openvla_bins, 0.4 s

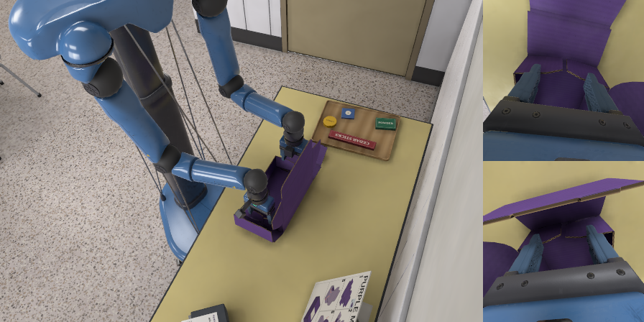R 71 189 1516, 12 57 81, -83 -39 40, 72. L 200 -3 1625, 11 58 81, 85 36 -37, 72. Base. Camera 2189, -11 -58 -81

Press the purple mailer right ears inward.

129 126 129 128 128 128 197 128 137 136 128 128 128 196 128 128 128
